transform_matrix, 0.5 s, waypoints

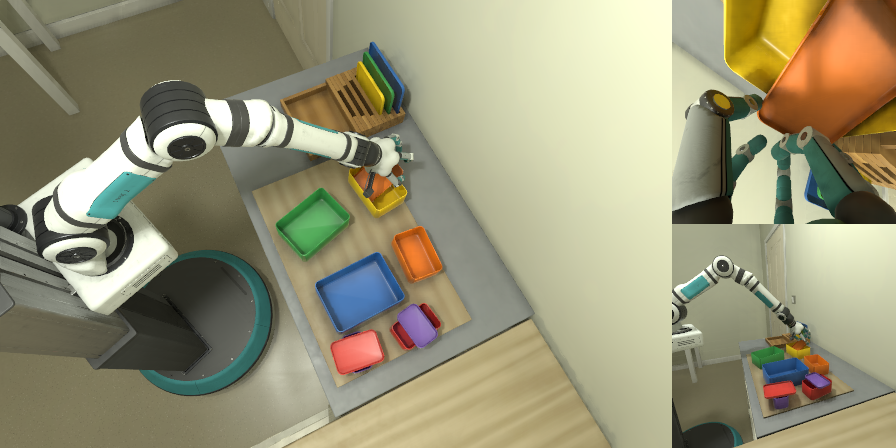R 760 -279 101, 61 -14 -78, 45 87 19, 80, tips 0 -52 147, -10 4 128, 35 50 147, -18 25 146, -29 -10 147. Base. Camera 227 -546 1104, 26 23 -94, 71 -71 2
matrix: -0.653 0.446 0.613 0.760 0.463 0.875 -0.143 -0.279 -0.600 0.191 -0.777 0.101; gripper: 0.080; thumb: 0.000 -0.052 0.147; index: -0.010 0.004 0.128; middle: 0.035 0.050 0.147; ring: -0.018 0.025 0.146; little: -0.029 -0.010 0.147
base: 0.000 0.000 0.000

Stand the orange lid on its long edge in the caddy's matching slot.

matrix: -0.685 0.432 0.586 0.768 0.459 0.881 -0.113 -0.279 -0.565 0.191 -0.802 0.106; gripper: 0.065; thumb: 0.000 -0.035 0.143; index: -0.010 0.003 0.128; middle: 0.028 0.031 0.145
